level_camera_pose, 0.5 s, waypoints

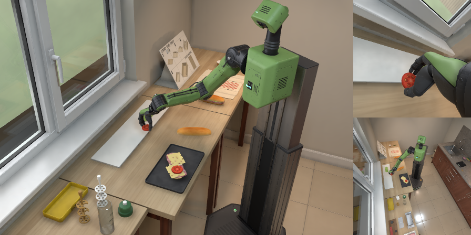R -142 1197 1734, 0 100 -1, -65 1 76, 48, tips 15 12 124, 24 74 126, 7 76 125, -10 40 63. Base. Camera 1281, 1 55 84, 100 -2 0
R465799683500600499435501576048t500500500i500500500m500500500r500500500 B500500500

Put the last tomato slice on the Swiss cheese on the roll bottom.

R479799663502600500404502527034t500503500i500499500m500499499
